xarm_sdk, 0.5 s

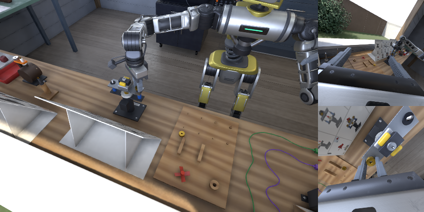R 462 -420 192, 0 0 -100, -67 -74 0, 26. L 405 177 364, 66 -75 -7, -74 -66 10, 110. Base. Camera 952 -175 716, -61 -19 -77, -30 95 0
right.set_servo_cartesian([461.8, -420.3, 191.8, 180.0, -0.2, -42.4])
right.set_gripper_position(200)
left.set_servo_cartesian([404.6, 177.2, 363.9, 126.1, -83.1, 5.4])
left.set_gripper_position(850)
base.move(0.0, 0.0, 0.0)

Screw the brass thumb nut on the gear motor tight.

right.set_servo_cartesian([461.0, -419.2, 192.7, 180.2, 0.2, -105.4])
right.set_gripper_position(151)
left.set_servo_cartesian([404.2, 177.4, 364.1, 125.9, -83.1, 5.6])
